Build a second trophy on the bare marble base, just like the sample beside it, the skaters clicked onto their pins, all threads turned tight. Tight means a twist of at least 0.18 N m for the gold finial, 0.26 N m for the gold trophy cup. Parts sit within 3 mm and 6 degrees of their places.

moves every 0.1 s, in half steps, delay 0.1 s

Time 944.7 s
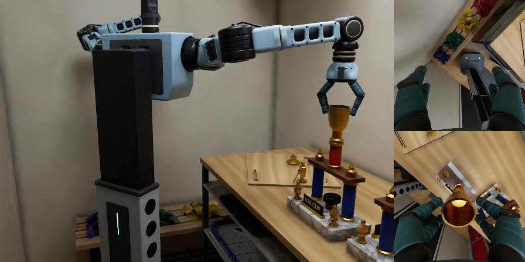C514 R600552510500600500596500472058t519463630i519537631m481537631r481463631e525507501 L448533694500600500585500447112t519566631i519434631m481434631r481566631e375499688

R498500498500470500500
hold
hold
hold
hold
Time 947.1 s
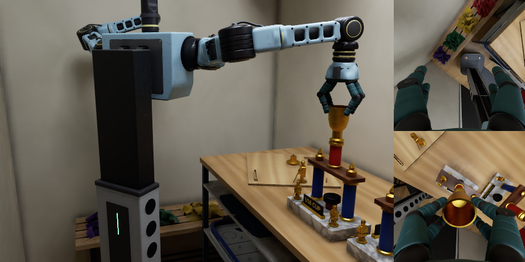C514 R600552511500600500567500426041t519472631i519529630m481528631r481472631e525506501 L448533694500600500585500447112t519566631i519434631m481434631r481566631e375499688

R498498500500652498500
R498498500500652498500e496488501
R496498501500652500500
R498498498500652500500
R498498500500652500500e500488502
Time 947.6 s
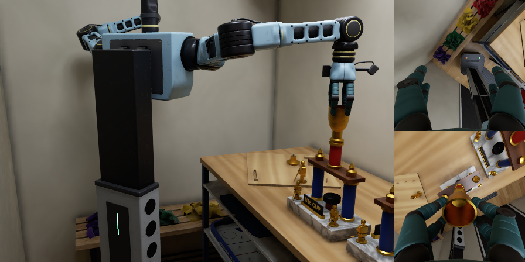C514 R600552511500600500456500410041t519472631i519529630m481528631r481472631e524503502 L448533694500600500585500447112t519566631i519434631m481434631r481566631e375499688

R498498500500652500500
R498498500500652500500
R498498498500652500500e496484503
R498498500500652500500
R498498500500652500500
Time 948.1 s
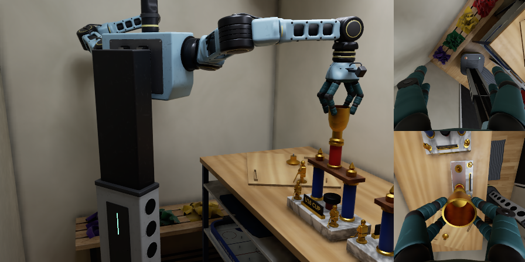C514 R600552511500600500400500498041t519472631i519529630m481528631r481472631e524499502 L448533694500600500585500447112t519566631i519434631m481434631r481566631e375499688

R498498500500652500500e499482504
R498498500500652500500
R498498500500650500500
R498498500500650500500e499478506
R496498499500652500500
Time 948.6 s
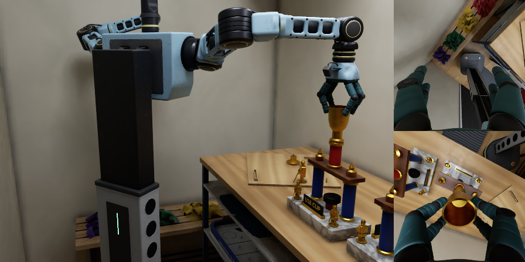C514 R600552511500600500451500587041t519472631i519529630m481528631r481472631e524495503 L448533694500600500585500447112t519566631i519434631m481434631r481566631e375499688

R498498500500652500500
R498498498500652500500e500476508
R498498500500652500500
R496498501502648500500
R498498500502628500500e500476510
